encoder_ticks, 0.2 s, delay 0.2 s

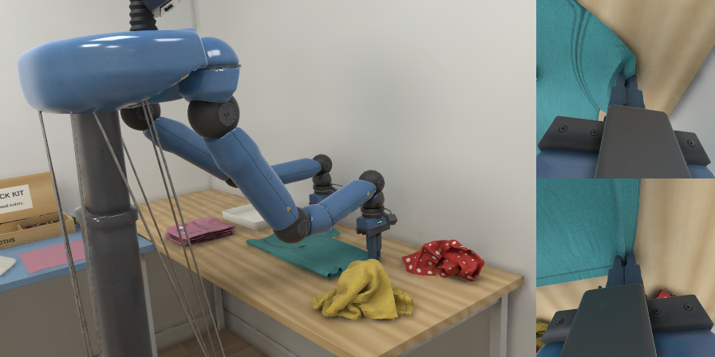R joints -3 27 78 0 -105 -87, 600 -190 816, 2 0 -100, 100 0 2, 6. L joints -9 46 48 0 -93 99, 679 121 824, 1 1 -100, 100 1 1, 5. Torso joints 631. Base. Camera -458 -1184 1368, 56 81 -20, 81 -58 -7
2015,2361,2937,2046,857,1055,6,1945,2567,2588,2044,994,3179,5,631,0,0,2048

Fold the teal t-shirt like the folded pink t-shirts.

2015,2338,3009,2048,832,1056,7,1939,2493,2808,2042,872,3183,7,631,0,0,2048
